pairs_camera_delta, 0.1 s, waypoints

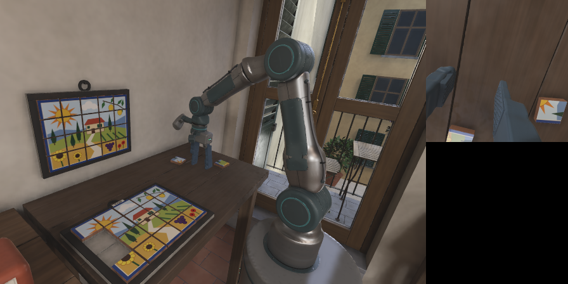R -77 87 940, -13 93 35, -81 -30 50, 60. Base. Camera 1332, 10 -93 -35

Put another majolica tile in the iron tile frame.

position x=+52 y=-15 z=+64 rotation rx=-0.6 ry=-1.5 rz=-3.1 | base forward=+0 left=+0 turn_left=+0.0
